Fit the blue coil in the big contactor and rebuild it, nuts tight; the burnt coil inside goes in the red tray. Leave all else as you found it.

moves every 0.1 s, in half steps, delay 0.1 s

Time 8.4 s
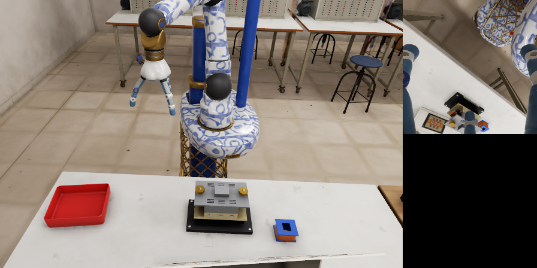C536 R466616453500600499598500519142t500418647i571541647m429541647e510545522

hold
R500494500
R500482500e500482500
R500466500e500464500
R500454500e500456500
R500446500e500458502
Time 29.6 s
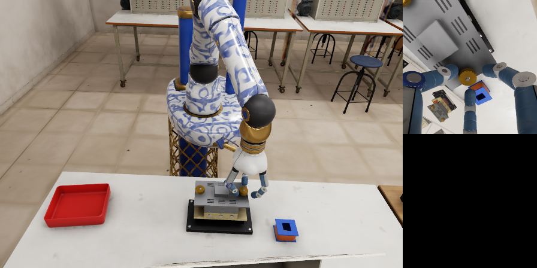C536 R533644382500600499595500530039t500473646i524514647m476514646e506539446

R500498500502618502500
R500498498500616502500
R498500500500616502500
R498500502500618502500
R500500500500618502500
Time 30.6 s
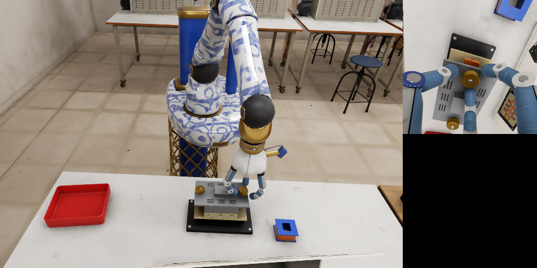C536 R533643382501600500465500406039t500473646i524514647m476514646e520538450

R500500500500618502500
R500498500500618502500
R500498500500618502500
R498500500500616502500
R498500500498618502500
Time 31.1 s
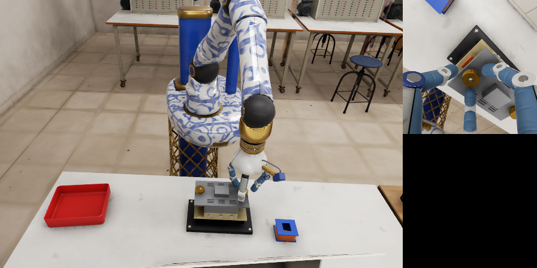C536 R533643382500600500400500501039t500473646i524514647m476514646e529539452

R500500500498618502500t500502500i497498500m501499500
R500500500500618502500t500505500i495497500m503498500
R500500500500618502500
R500500500500616502500t500505500i495497499m503498500
R500500500500610500500t500505500i495497499m503498500
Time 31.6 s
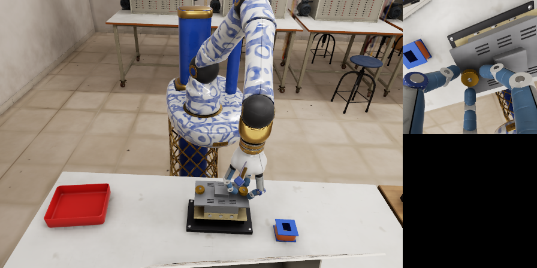C536 R533644382500600500448500585032t500477646i520512647m478513646e536541453

R498500500500568500500t500505500i495498500m503498500
R498498500500524502500t500502500i500501500m503498500
Rt500499500i501501500m503498501
Rm503498501
R500500500500492500500m504498500
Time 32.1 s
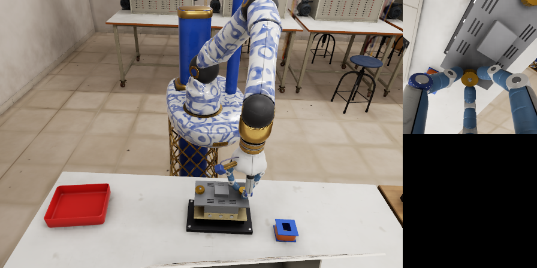C536 R533643382500600500498500600025t500480647i518510647m482510646e540543454

R500500500500450498500m505497500
R500500500500406498500t500505498i494497498m506496497
R498500502500386498500t500509496i490494495m510495494
R498500500500382500500t500512495i485491492m515493491
R500500500500382500500t500513494i484490491m517493490
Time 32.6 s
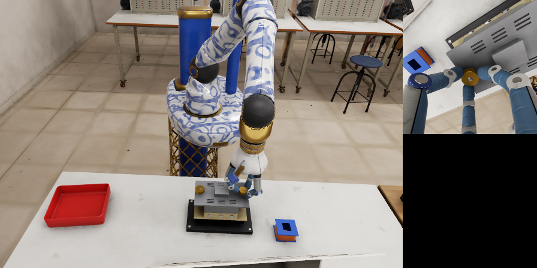C536 R533644383500600500443500582021t500481646i517511646m484507647e535541453

R500498500500380498500t500514494i483489491m519493490
R500498500500382498500t500514493i481487489m521492488
R500498500500382498500
R502498500500382498500i481486488
R502498498500382498500m521493488
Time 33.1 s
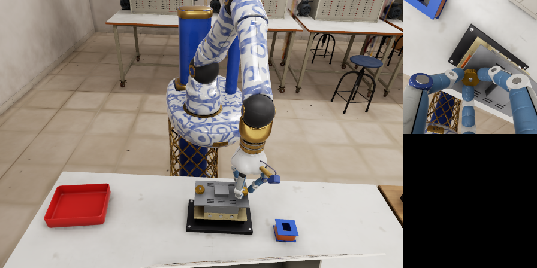C536 R533644383500600500401500484020t500483646i516512646m484506646e527538451

R502498498502382498500
R502498498502382498500
R504498500500382498500
R504498500500382498500i482486489m522494489
R504498500500382498500
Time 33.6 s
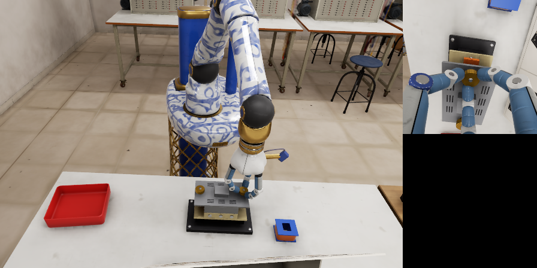C536 R533644382500600500471500404020t500483645i516511646m484506646e519538450

R504498500500382498500
R506498500500382498500
R506498502502382498500m524495488
R506498502502380498500
R506498502500382498500
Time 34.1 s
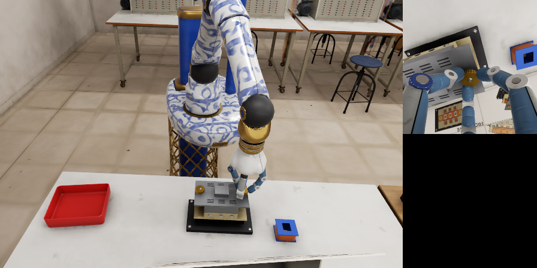C536 R533643382500600500573500432020t500483646i515511646m483506646e512538448

R506498504500382498500
R506498504500382498500
R504498504500382498500
R504498504500380500500t500516493m519492489
R504498504500382500500
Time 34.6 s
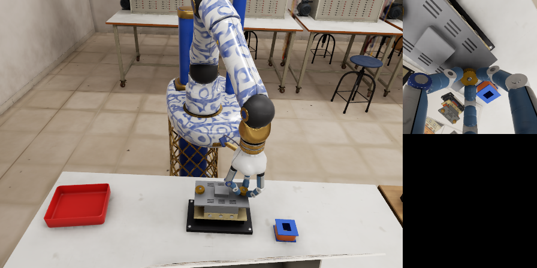C536 R533643382500600499593500536019t500481646i516510646m487509646e505539446

R502498504502382498500
R502498502502382498500t500517492i482488489m517491490
R502500502500382498500e476508492
R502498502500382498500m516490490
R504498502500390498500t500512494i486490492m512492493
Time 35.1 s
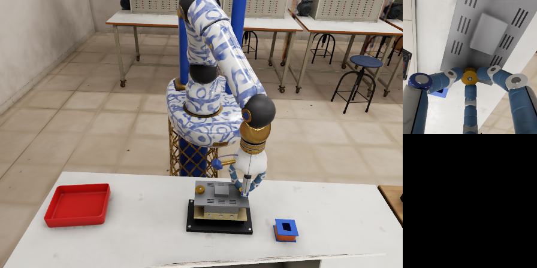C536 R533643382500600500509500600019t500481646i516510646m488509646e498541444

R504498500500432498500t500504498i495496498m504497498e474512492
Rt500499500i500499500m499500500
Rt500498501i500500499m499500500
R502500500500510500500t500497500i500500499m499501499
R500502500500552500500t500497500i500500499m498501500
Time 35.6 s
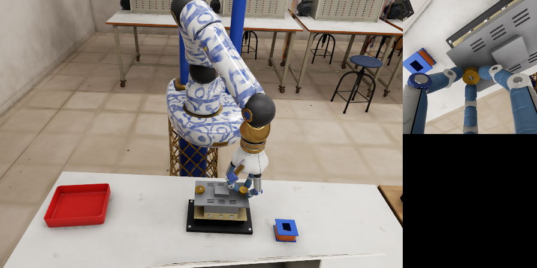C536 R533643382500600500458500591024t500480647i520512647m486510646e493543442

R500502500500594500500t500494500i503501500m493503500
R500500502500614502500t500494500i506503499m491504500
R500498500502618502500i505502500m493503500
R500500500502618502500i502501500
R498500500500618502500
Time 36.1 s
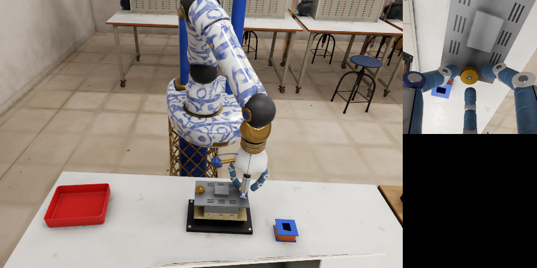C536 R533643382500600500547500588038t500473646i524514646m478514646e501540444

R498500500500618502500
R500498500500618502500
R500500500500618500500m499500500
R500500500500618500500
R498500500500618502500
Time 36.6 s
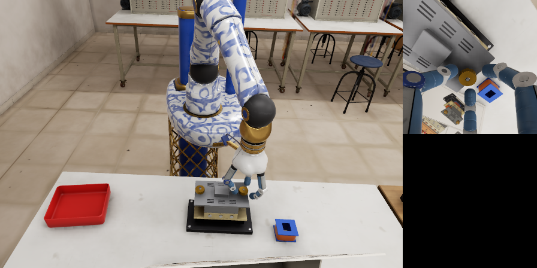C536 R533643382500600500600500508039t500473646i524514646m477514646e507538447

R500500500500618502500
R500500500500616502500
R498498500500618502500
R500498500500618500500
R500500500500618500500
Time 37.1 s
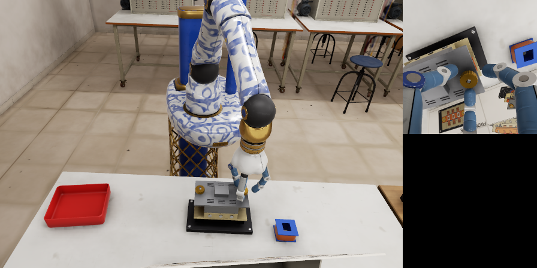C536 R533643382500600500551500414039t500473646i524514646m476514646e515537449

R500500500500618502500
R500500500500618502500
R498500500500618502500
R498500500500616500500
R500500500500618500500
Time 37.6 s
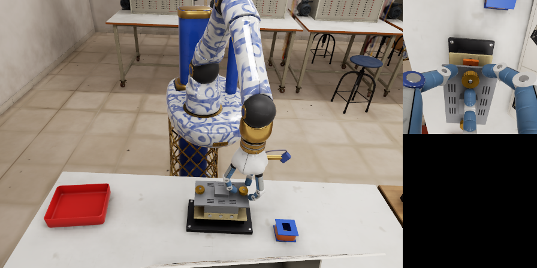C536 R533643382500600500436500423039t500473646i524514646m476514646e523538450

R500500502500618502500
R500500500500618502500
R498500500500618502500
R498498500500618502500
R500498500498618502500t500502500i498499500m502499500
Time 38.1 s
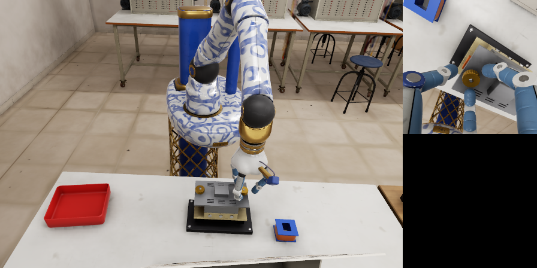C536 R533643382501600500403500524039t500473646i524514646m476514646e530539452

R500500500498618502500t500505500i496498500m503498500
R500500500500618502500i496497500m503498500
R500500500500618502500t500505500i496497500m503498500
R500500500500610502500t500504500i496497500m504498500e540516507
R498500500500568500500t500504500i496498500
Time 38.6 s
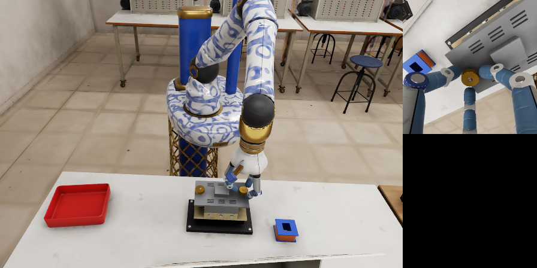C536 R533643382500600500478500598029t500478646i520511646m480512646e540542454

Rt500505500i496498500m504498500
Rt500499500i496498500m504498500
Ri500500499
R502500500500492500500t500505499i496497498m503498499
R500500500500450500500t500512496i488493494m510494495
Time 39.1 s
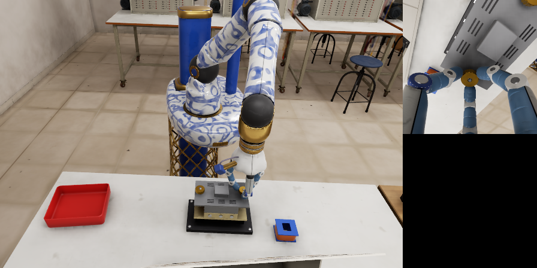C536 R533643382500600500498500600024t500479647i517510647m483510647e541543454

R500500500500406500500t500517492i480489489m517490489
R500500502500386500500t500517491i479487487m519490488
R500498502500382498500t500516492i481487488
R500498502500382498500m519491489
R500498502500382498500
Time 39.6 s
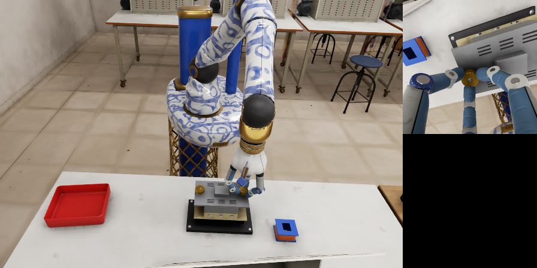C536 R533643382500600500426500567019t500483646i515510646m485508645e534540453

R502498500500380500500
R502498500500382500500
R502498500502384498500
R502498500502382498500
R502498500500382498500
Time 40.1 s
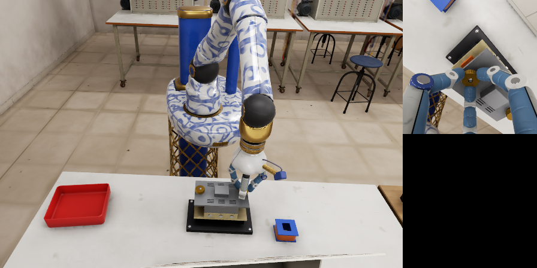C536 R533643382500600500407500463019t500483646i515510646m485509646e526538451

R502498502500382498500
R502498500502382498500
R502500500502382498500
R502500500500382498500
R504498500500382498500
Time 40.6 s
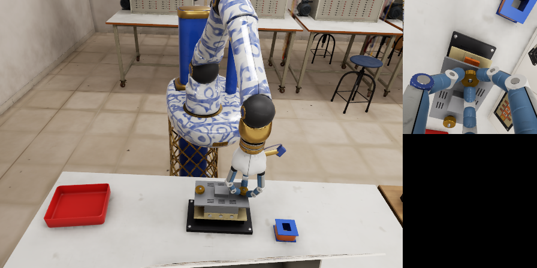C536 R533643382500600500493500400019t500483646i514510646m484509646e519538449

R504498500500382498500i482486488m520492489
R504500500500382498500
R504498502500382498500e482502496
R504498502500380498500
R504500502500382498500
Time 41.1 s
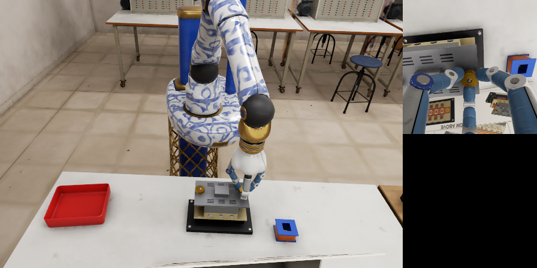C536 R533643382500600500586500449019t500482646i514509646m484508646e512538448

R504500502500382500500
R504498502500380500500
R504498502500382498500
R504498502500382498500i482488489m520494490
R504498502500382498500
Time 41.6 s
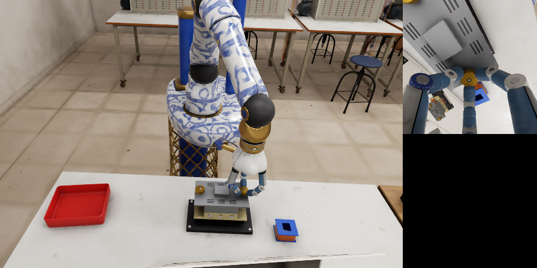C536 R533643382500600499583500556019t500482647i515508646m485508645e505539446

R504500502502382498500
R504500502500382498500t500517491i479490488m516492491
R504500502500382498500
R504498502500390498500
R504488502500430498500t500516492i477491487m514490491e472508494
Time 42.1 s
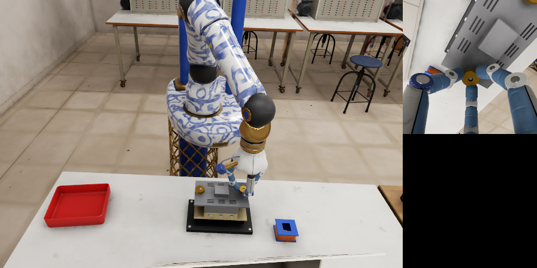C536 R533643382500600500477500597019t500483646i518508647m488511645e496542443

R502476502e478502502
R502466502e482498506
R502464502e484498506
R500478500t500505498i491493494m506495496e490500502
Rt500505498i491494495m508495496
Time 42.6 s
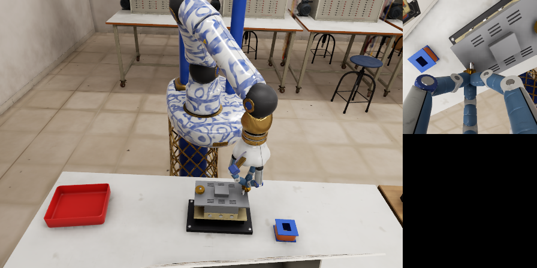C536 R533636382500600499457501590000t500493641i506504641m494504641e491541444

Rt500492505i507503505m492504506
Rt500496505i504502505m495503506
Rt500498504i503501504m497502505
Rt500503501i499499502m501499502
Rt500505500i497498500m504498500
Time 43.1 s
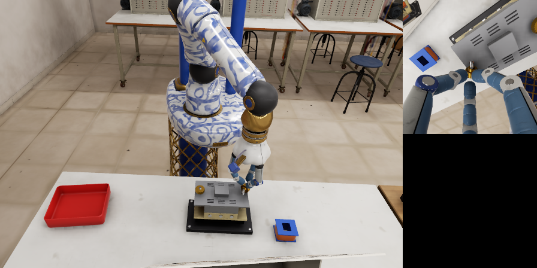C536 R533636382500600500458500591008t500488647i510506646m489506647e491541444

Rt500506500i496498500m505497500
Rt500495500i503502500m497502500
R500500502500502500500t500488500i509505500m491505500
R500500504500506500500t500483499i514508499m486508499
R500498504500508500500t500487500i512507500
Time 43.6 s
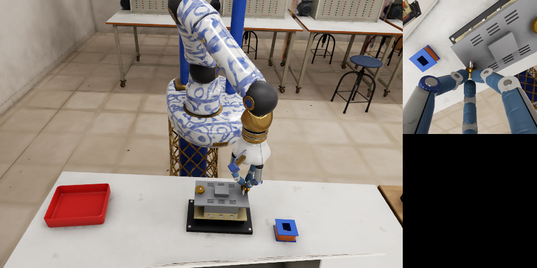C536 R533636382500600500458500591009t500487647i511506647m489506647e491541444

R500498504500508502500
R500500504500508502500
R500500504500510500500
R498500504500508500500
R498500504500506500500
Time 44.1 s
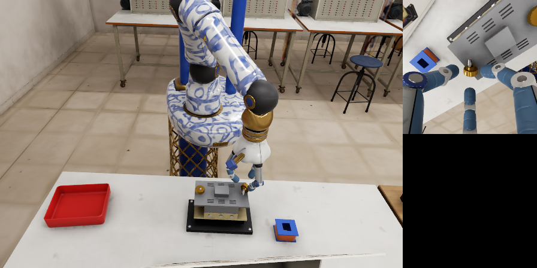C536 R533635384500600500467500594036t500474647i522513647m478513646e492540446

hold
hold
R500512500
R500524500
R500528500500502500500
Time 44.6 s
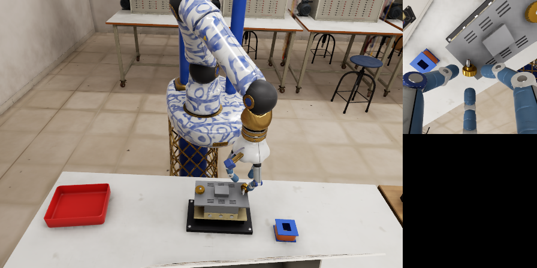C536 R533637384500600500468500595036t500474647i523513647m478513646e492540445

R500528500
R500524500
R500516500
R500508500
hold
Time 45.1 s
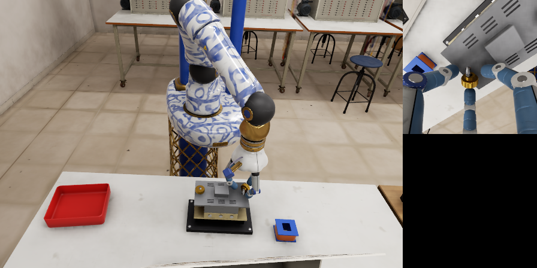C536 R533643384500600500469500595036t500474647i523513647m478513646e492543443

hold
Rt500504500i498499500m502499500
Rt500506500i496498500m504498500
Rt500506500
Rt500506500i496497500m504498500
